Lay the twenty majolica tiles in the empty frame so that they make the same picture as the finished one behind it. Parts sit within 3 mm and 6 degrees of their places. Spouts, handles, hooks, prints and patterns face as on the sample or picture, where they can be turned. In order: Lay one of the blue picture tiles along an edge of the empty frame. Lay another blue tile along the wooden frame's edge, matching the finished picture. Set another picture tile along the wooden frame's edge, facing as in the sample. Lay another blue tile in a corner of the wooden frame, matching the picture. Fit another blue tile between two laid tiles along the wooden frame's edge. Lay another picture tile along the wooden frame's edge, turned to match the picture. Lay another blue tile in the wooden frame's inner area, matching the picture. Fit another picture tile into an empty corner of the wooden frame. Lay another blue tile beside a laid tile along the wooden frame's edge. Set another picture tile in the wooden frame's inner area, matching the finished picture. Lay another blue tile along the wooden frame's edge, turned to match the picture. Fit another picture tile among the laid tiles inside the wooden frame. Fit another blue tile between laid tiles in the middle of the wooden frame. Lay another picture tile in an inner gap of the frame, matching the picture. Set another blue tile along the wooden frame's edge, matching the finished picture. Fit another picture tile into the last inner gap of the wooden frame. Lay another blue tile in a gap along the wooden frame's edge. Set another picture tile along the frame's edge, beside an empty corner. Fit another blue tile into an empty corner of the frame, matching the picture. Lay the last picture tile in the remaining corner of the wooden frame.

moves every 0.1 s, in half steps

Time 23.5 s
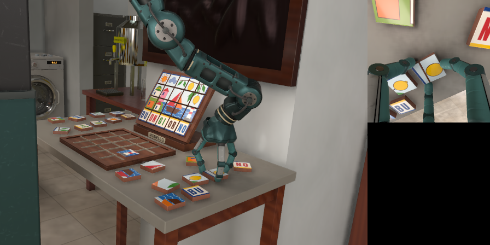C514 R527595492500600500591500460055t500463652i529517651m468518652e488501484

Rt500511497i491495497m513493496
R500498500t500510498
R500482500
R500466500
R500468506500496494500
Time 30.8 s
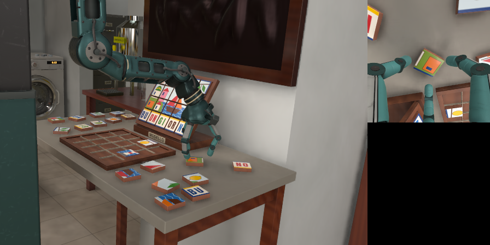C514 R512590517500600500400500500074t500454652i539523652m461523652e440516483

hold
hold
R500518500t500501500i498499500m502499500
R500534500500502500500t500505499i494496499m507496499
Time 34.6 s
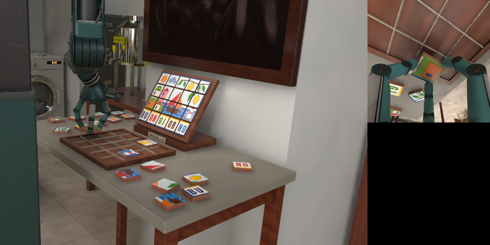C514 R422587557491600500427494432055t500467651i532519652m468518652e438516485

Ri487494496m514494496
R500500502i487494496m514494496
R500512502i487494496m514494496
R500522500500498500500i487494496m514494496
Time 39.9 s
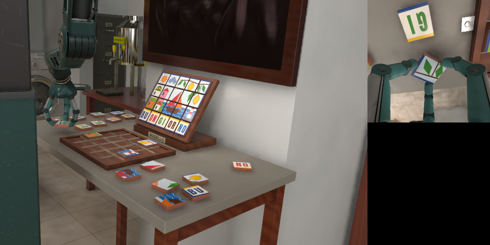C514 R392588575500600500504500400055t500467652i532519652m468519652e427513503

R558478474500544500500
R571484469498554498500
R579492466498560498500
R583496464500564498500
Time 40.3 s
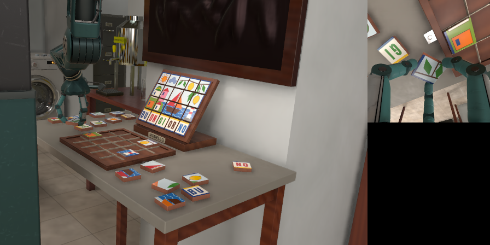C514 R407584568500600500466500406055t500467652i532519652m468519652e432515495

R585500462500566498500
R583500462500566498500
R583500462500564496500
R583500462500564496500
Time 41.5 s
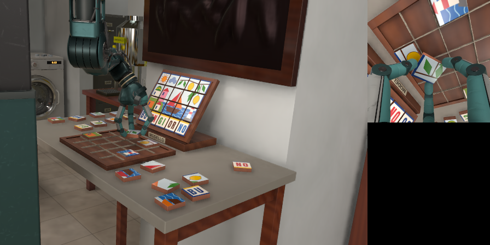C514 R463584543505600500404505528055t500467652i532519652m468519652e439516483

R581504464502562494500i487494496m513494496
R573506469502556494500i487494496m513494496
R560508474502546496500i487494496m513494496
R544508481502534496500i487494496m513494496
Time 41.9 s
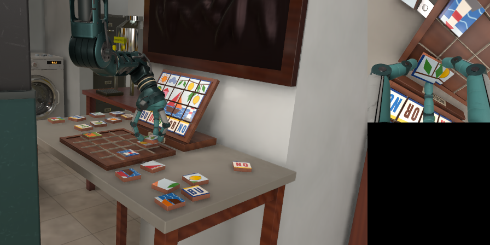C514 R479586536508600500425506566055t500467652i532519652m468518652e440516486

R529506488502522496500i487494496m513494496
R514502495500510498500i487494496m513494496
Ri487494496m513494496
Ri487494496m513494496
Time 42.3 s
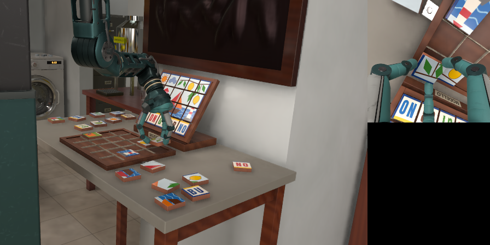C514 R483587534509600499432507573055t500467652i532519652m468518652e441516488

R500500500500500500500i487494496m513494496
R500502500i487495496m513494496
R500514500i487495496m513494496
R500524500i487495496m513495496
R498522500i487495496m513495496
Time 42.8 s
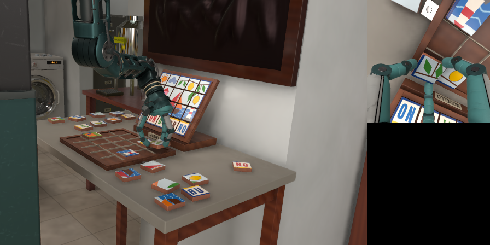C514 R483589534509600499433507574055t500467652i532519652m468518652e442516488

R498514502i487495496m513495496
R494508502i487495496m513495496
R494504500t500505499i490496498m510496498
R496502498502500506500t500502499i497499499m503499499
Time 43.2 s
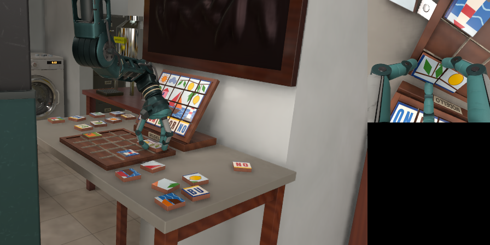C514 R482592534509600500433506573055t500467652i532518652m468519652e442516489

R500504498503500510500t500499500i501500500m499500500
R502502500t500499500i501501500
Rt500498500i502501500m499501500
Rt500498500i502501500m498501500
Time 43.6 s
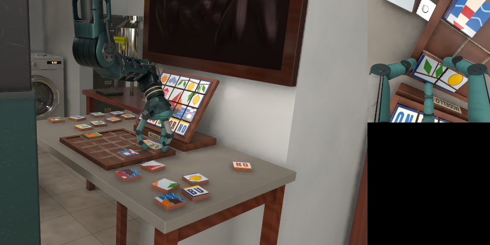C514 R482592534504600501432502574059t500465652i534520652m466520652e442516489

Rt500494500i504502500m496502500
Rt500494500
Rt500495500i502501500m498501500
hold
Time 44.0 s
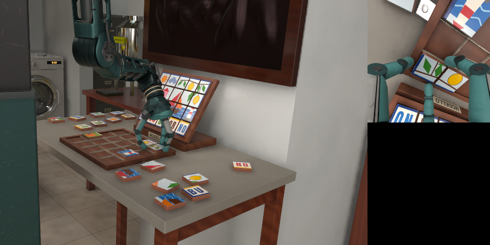C514 R482592534505600501432502574068t500459652i537521652m463521652e442516489

Rt500498501
R500496500
R500480500
R502464496
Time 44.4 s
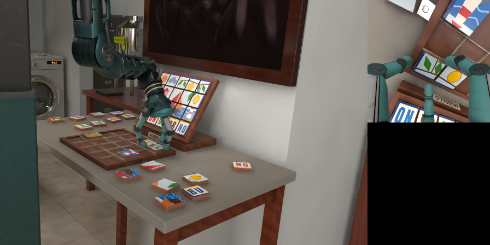C514 R482589534505600501432502574069t500457653i537521652m463521652e442516488

R509468483498496502500
R519482467498492502500t500498500i502501501m498501501
R530490448500490502500
R541492431500486502500m498501500
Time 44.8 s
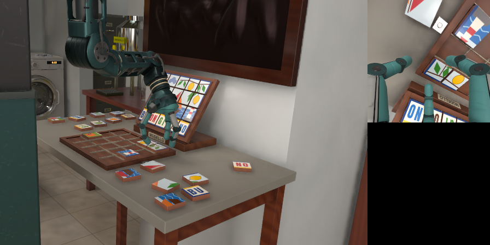C514 R487585525503600501428501569073t500455653i539522653m461522653e439516483

R550494416500482502500
R553498408498480502500
R553500406498480502500
R555502408498480500500
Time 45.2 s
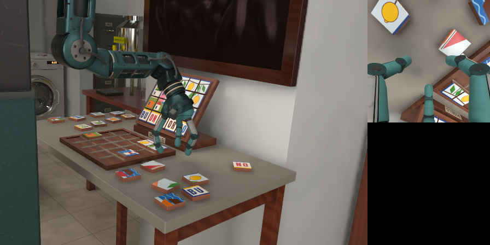C514 R499584505500600501418500557073t500455653i539522653m461523652e432516477

R555504410498480500500
R551508412498480500500
R546514423500484500500
R537518437500486498500
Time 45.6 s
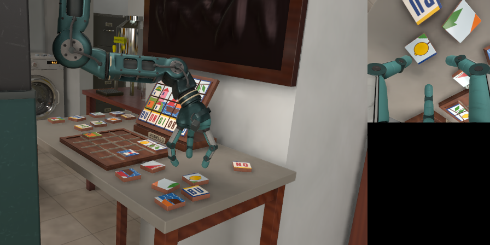C514 R509587487499600501411499546074t500455653i539522653m461523652e430516480

R528520454498490498500
R518518471498494498500
R509510487
hold
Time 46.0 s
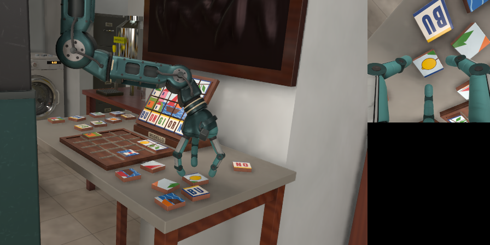C514 R512590482500600500409500542074t500455653i539522653m461523652e433516482

hold
R500518502t500501499i499499499
R500534500t500503500i497498500m502499501
R500528500t500509500i493496500m507496500
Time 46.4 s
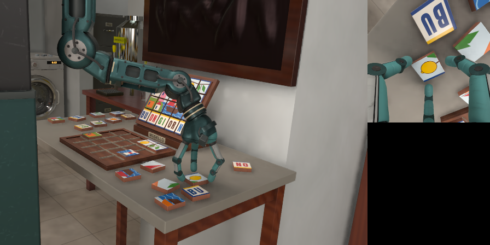C514 R512594482500600500409500542070t500457652i537521653m462522653e434516482

R500514500t500511500i491495500m510494500
R500506500t500502499i496498499m504498499
Rt500505499i493496498m508496498
Rt500509497i490494496m512493496
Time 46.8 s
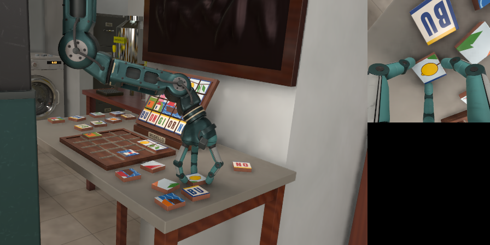C514 R512595482500600500409500542057t500463652i530517652m467519652e434516482

Rt500510498i489494497m512493497
hold
Ri492495498m512493497
R500496500
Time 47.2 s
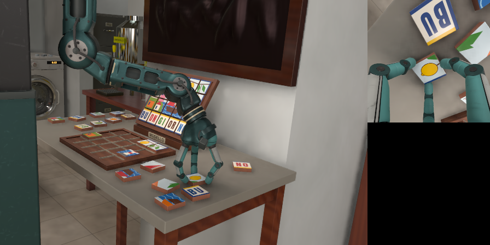C514 R512595482500600500409500542055t500463652i529517651m467519652e434516482

R500482500
R500468502500502500500
R496470506500510500500
R491476509500518500500
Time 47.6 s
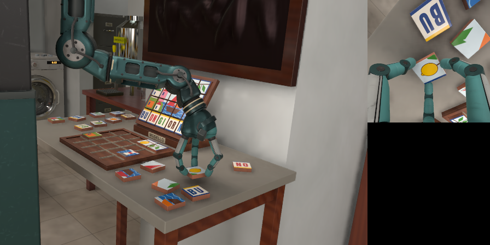C514 R512590482500600500412500547055t500463652i529517652m467519652e433516482

R485480513500530500500
R481482519500540500500
R478484524500550500500
R474486528502556500500
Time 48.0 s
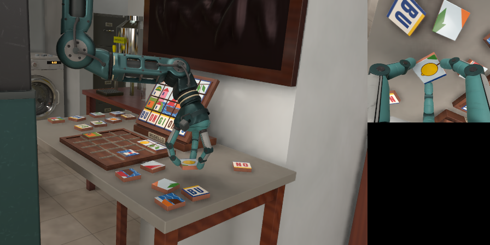C514 R507586487501600500432501573055t500463652i529517652m467519652e432516481

R474490530502560500500
R472494530502562500500
R472496532502562500500
R472498532504562498500i492494497m511492497
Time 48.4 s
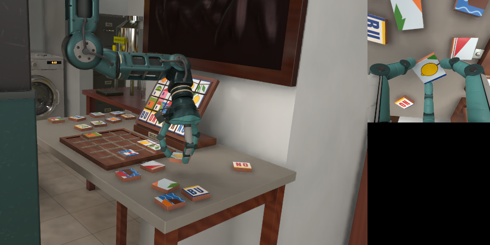C514 R501584494502600501472500596055t500463652i529517652m467519652e436516481

R472498530506562494500i492494497m511492497
R470496528511560491500i492494497m511492497
R470494526517558487500i492494497m511492496
R472492526521556484500i492494497m511492496
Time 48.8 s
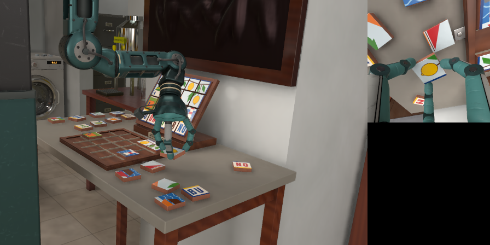C514 R495583500513599507517491598055t500463652i529516651m467519652e435516480

R472492524523554484500i492494497m511492496
R472494524525554486500i492494497m510492497
R472496526527556490500i492494497m510492497
R472496528527556494500i492494497m510492497
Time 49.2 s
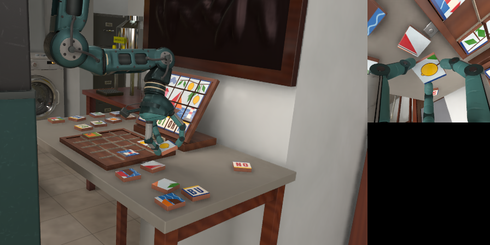C514 R489582506528595517553470579055t500463652i529516651m467519652e428515475

R472498528524556500500i492494497m510492497
R472500530522558506500i492494497m510492497
R472502530519558511500i492494497m510491497
R474504530517558515500i493494497m510491497
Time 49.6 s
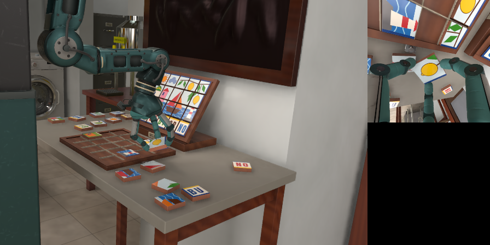C514 R482582513531593518583465544055t500463652i528516651m467519652e425515473

R474508530513558519500i493494497m510491497
R474510530508558521500i493494497m510491497
R476510530504558522500i493493497m510491497
R476510528502556524500i493493498m510491497
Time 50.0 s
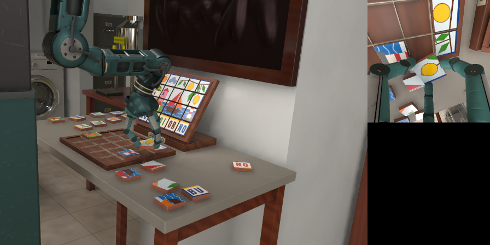C514 R476584519522597511597478501055t500463652i528516651m467519652e428515474

R476510524503550518500i493493498m510491497
R480508521503542510500i493493498m510491497
R485506515504532506500i493493497m510491497
R489502509504520502500i493493497m510491497
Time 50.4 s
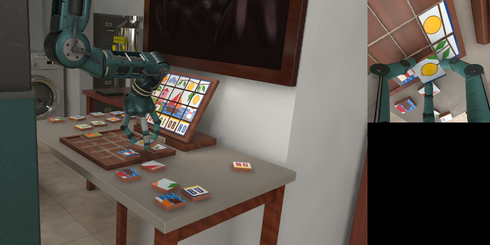C514 R472586523517598507595485472055t500463652i529516651m467519652e429515474

R494500504504510500500i493493497m510491497
Ri493493497m510490497
Rt500510497i493493497m510490497
Ri493493497m510490497
R500502500i493493497m510490497
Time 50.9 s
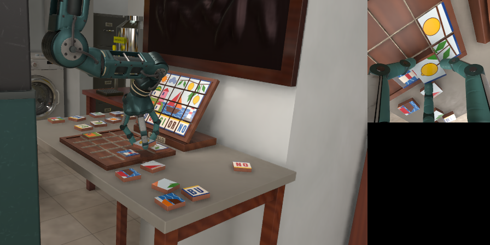C514 R472586524517598508594486470055t500464652i528516651m467519652e428515473

R500512500i493493497m510490496
R500522500500502500500i493493497m510490496
R500522500i493493498m510490497
R498516500i493493498m509490497
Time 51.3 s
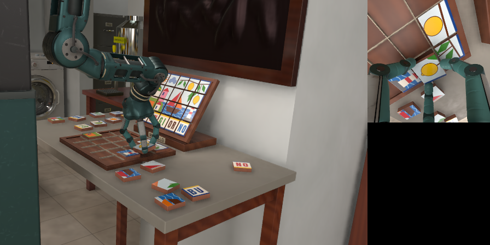C514 R472590524517598507594486469055t500464652i529516651m467519652e428515474

R496508500i493493497m509490497
R494502500t500507498i495495498m507493498
R494502500502500502500t500502499i498498499m503497499
R498504500506500504500t500499500i501500500m499500500
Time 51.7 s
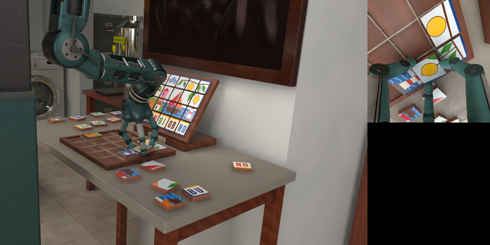C514 R471591524517598508594487469056t500463652i529517652m467519652e428515473

Rt500499500i501501500
Rt500498500i502501500m499501500
Rt500498500i502501500m498501500
Rt500496500i503502500m496502500
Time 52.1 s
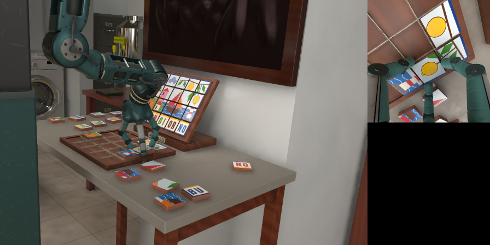C514 R471591524515598510594488468060t500461652i531518652m466520652e428515474

Rt500497500m495503500
hold
Rm496502500
hold
R500498500
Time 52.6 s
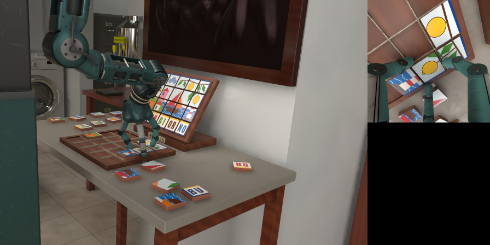C514 R471591524515598510594488468066t500459652i533519652m462522652e428515474

R500478498m498501501
R502460498m501499500
R514468499500510502500i503502500m503498500
R528486496502524506500t500497500i506503500m501500500
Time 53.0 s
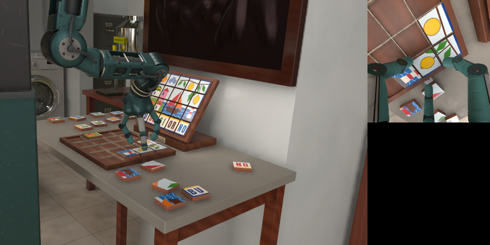C514 R472585523515598509593489466067t500458652i534520652m461522652e427515474

R544494495501538508500
R559496494501548510500
R569498491503558510500
R575498490503564510500
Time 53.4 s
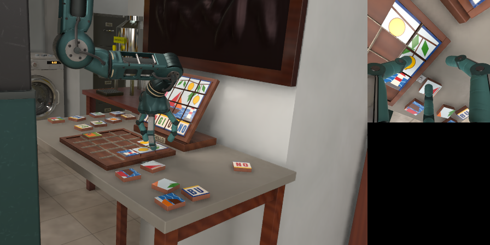C514 R484584522510599507576497435073t500455652i539522652m461522652e432516479

R577498490501566510500
R579498490501566508500
R577500490502566506500
R577500490500566506500
